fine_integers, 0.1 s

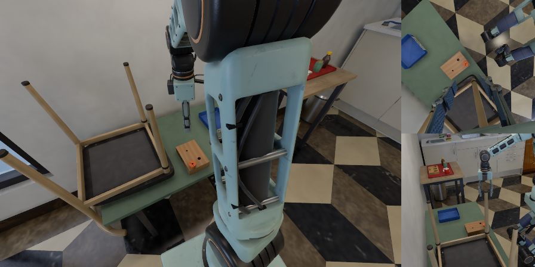R 444 -42 370, -1 0 -100, -95 31 1, 64. Base. Camera -7 102 794, 63 -28 -72, -41 -91 0
44396,-4214,36959,18403,-25397,-94,6359,0,0,0

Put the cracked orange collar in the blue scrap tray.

44589,-4518,32059,20232,-23960,-88,6360,-8,4,0
